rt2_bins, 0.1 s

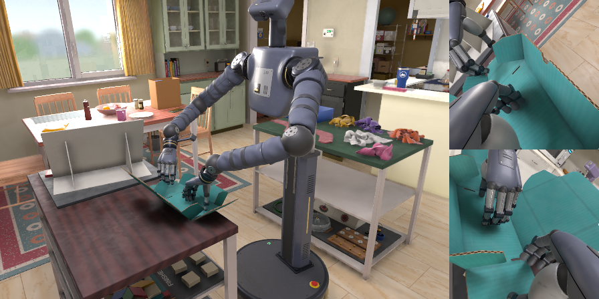R 516 -91 875, 9 16 -98, 48 86 18, 50, tips 15 14 124, 21 79 125, 4 79 126, -13 80 122, -27 82 109. L 472 84 836, 15 1 -99, -14 99 -2, 81, tips 13 4 124, 19 -95 125, 4 -90 125, -12 -92 121, -27 -94 107. Base. Camera 901 1135 1468, -44 -83 -34, -88 47 -2

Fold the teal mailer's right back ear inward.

0 128 128 128 128 129 128 122 128 128 128 128 128 128 128 128 128 128 128 128 128 128 128 128 128 128 128 128 128 78 128 127 128 128 129 128 128 128 128 128 128 128 128 128 128 128 128 128
